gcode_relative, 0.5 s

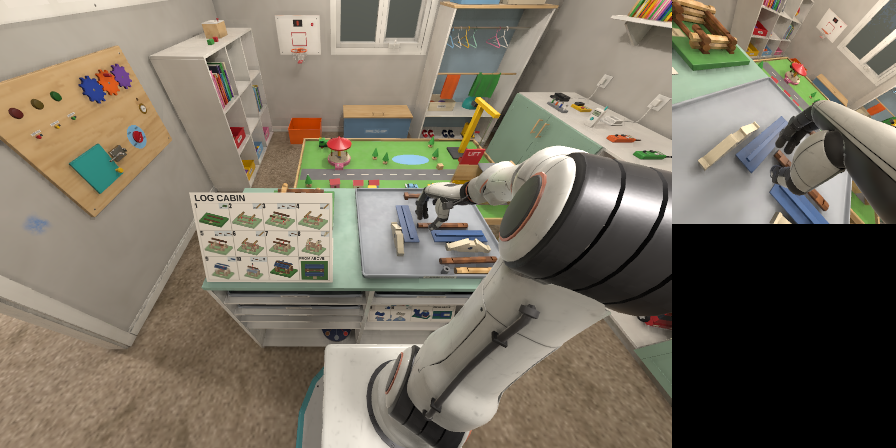R 566 -171 107, 0 1 -100, 96 29 0, 33, tips 21 39 176, 33 94 178, 9 93 178, -14 57 94, -31 55 84. Base. Head 0 48. Camera 20 156 692, 67 0 -74, 0 -100 0

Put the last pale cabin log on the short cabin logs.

G91 G1 X-39.6 Y-108.4 Z-6.5 A0.0 B-0.7 C-14.7 S32.6
